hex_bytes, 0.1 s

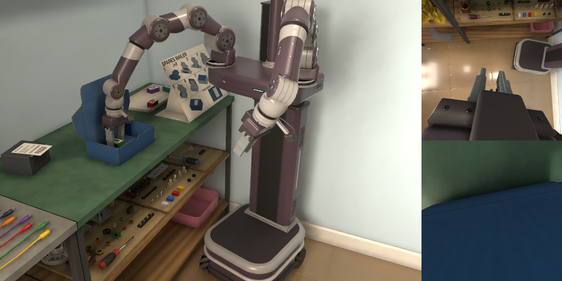R -380 702 1416, -9 99 5, 46 -1 89, 49. L 89 519 1000, -40 87 29, 64 4 77, 25. Base. Camera 731, 0 44 90, 100 0 0

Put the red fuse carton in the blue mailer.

8028047E48008008007B4800800800800800800BD1800800800
